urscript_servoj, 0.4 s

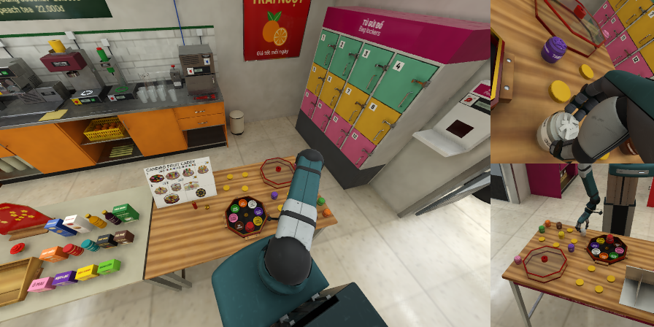R joints 48 81 120 -58 0, 315 -260 64, 0 0 -100, 67 -74 0, 40, tips 15 18 124, 21 74 125, 4 73 125. Torso joints 935. Base. Head -25 48. Camera 12 139 1066, 61 -28 -74, -42 -91 0
servoj([0.8357, 1.4074, 2.0969, -1.0092, 0.0007])
rq_move(147)
set_thumb([0.015, 0.018, 0.124])
set_index([0.021, 0.074, 0.125])
set_middle([0.004, 0.073, 0.125])
set_torso([0.935])
set_base([0.000, 0.000, 0.0000])
set_head([-0.4334, 0.8344])

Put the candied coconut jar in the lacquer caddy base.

servoj([0.6745, 1.2642, 2.1717, -0.9422, 0.0003])
rq_move(187)
set_thumb([0.016, 0.038, 0.120])
set_index([0.021, 0.061, 0.122])
set_middle([0.004, 0.066, 0.123])
